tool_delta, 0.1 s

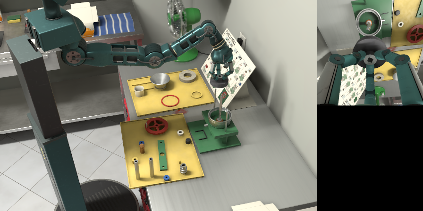R 240 1030 1424, -1 100 1, -90 -2 43, 22, tips 0 -19 152, 17 10 152, -17 10 152. Base. Camera 1356, -3 64 77, 100 4 0

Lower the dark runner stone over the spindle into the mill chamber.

R503492515502500501485t500516492i481489488m521487487 B500500500
